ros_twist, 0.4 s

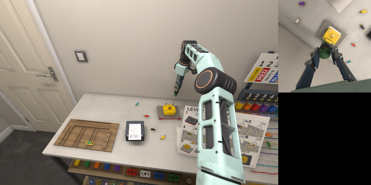R 728 -31 254, 5 0 -100, -83 56 -4, 31. Base. Camera 5 146 774, 77 10 -63, 13 -99 0

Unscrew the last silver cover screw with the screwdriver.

twist: {linear: {x: -0.004, y: 0.004, z: -0.020}, angular: {x: -0.02, y: -0.01, z: 0.36}}
gripper: {position: 0.000}
cmd_vel: {linear: {x: 0.000, y: 0.000}, angular: {z: 0.000}}
